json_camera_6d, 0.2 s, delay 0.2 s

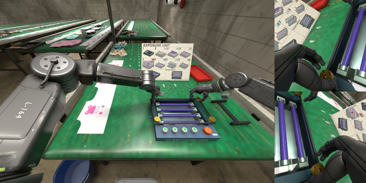R 356 42 554, 1 74 68, -70 -48 53, 40, tips 7 11 105, 18 66 106, 5 61 105, -8 34 55, -18 33 50. L 104 36 562, 0 75 67, -58 55 -61, 37, tips 22 -10 105, 20 -60 105, 5 -60 105, -8 -34 55, -18 -33 50. Base. Head 0 42. Camera 474, 0 -74 -67
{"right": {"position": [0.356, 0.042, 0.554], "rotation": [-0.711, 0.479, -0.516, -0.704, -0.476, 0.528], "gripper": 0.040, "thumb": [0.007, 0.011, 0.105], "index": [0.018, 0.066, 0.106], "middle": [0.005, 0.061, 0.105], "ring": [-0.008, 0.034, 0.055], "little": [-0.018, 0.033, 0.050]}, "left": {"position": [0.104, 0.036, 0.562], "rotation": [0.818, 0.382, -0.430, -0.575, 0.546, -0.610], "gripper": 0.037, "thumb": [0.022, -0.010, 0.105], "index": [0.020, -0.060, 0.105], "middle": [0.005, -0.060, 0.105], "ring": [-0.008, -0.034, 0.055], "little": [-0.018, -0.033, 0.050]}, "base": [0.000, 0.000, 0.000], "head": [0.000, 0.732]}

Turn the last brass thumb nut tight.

{"right": {"position": [0.343, 0.047, 0.548], "rotation": [-0.708, 0.475, -0.522, -0.706, -0.472, 0.528], "gripper": 0.017, "thumb": [0.014, 0.029, 0.102], "index": [0.019, 0.055, 0.104], "middle": [0.005, 0.055, 0.103], "ring": [-0.008, 0.034, 0.052], "little": [-0.017, 0.033, 0.048]}, "left": {"position": [0.092, 0.028, 0.572], "rotation": [0.818, 0.385, -0.427, -0.575, 0.549, -0.606], "gripper": 0.028, "thumb": [0.011, -0.019, 0.104], "index": [0.020, -0.060, 0.106], "middle": [0.005, -0.061, 0.105], "ring": [-0.008, -0.034, 0.055], "little": [-0.018, -0.033, 0.050]}, "base": [0.000, 0.001, 0.002], "head": [-0.002, 0.732]}
